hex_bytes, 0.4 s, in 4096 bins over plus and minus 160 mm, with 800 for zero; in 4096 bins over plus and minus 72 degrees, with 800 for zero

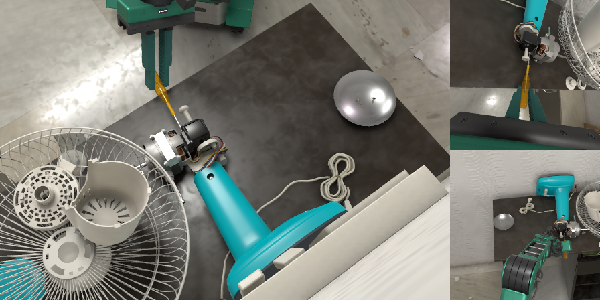R -135 866 463, -8 86 -51, -84 -34 -43, 17. Camera 901, 0 94 35, 100 0 0

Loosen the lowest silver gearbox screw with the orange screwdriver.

7EF7D980E4C280768CEF6
